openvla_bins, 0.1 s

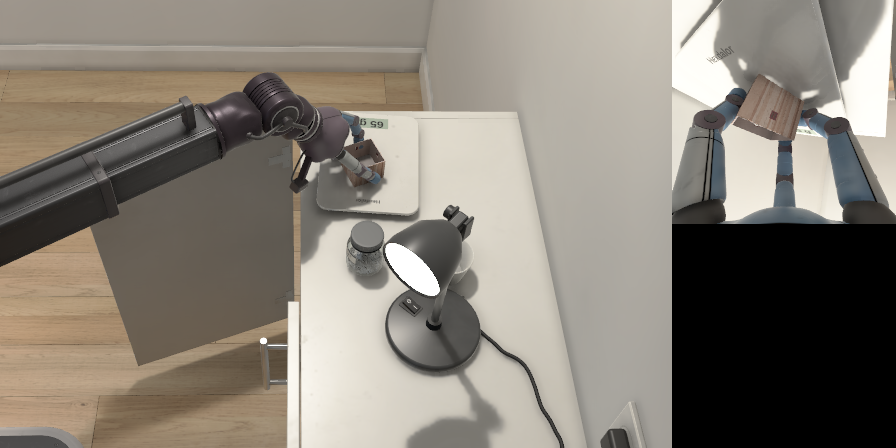R 31 -120 1423, 50 22 84, -50 -72 48, 44, tips 0 -57 153, 11 11 146, -14 10 148. Camera 1474, 3 -59 -81

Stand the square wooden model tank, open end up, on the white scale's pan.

128 128 128 128 128 128 52 128 128 128 128 128 128 128 128 128
